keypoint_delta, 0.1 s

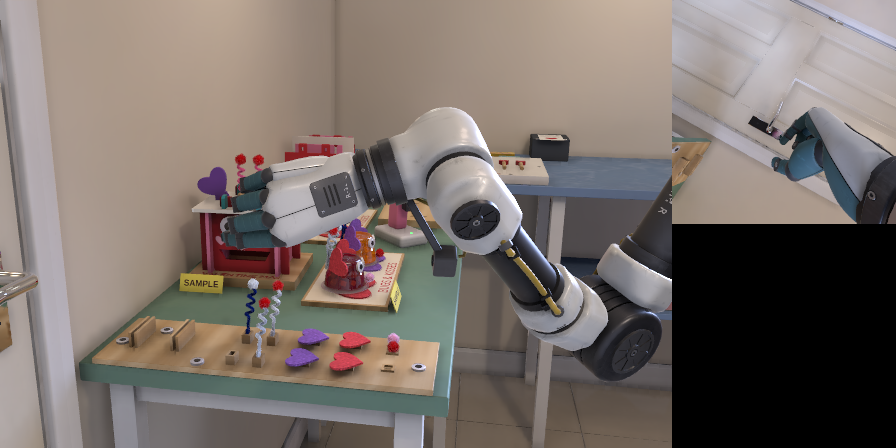R -94 206 721, -73 32 60, -61 9 -79, 12, tips 15 28 125, 15 66 126, 6 43 74, -10 40 66, -22 39 60. Base. Camera 434, 0 27 96, 100 0 0

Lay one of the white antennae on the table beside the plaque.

R439533510558510534553512553t500501500i500500500m500500500r500500500l500500500 B500500500
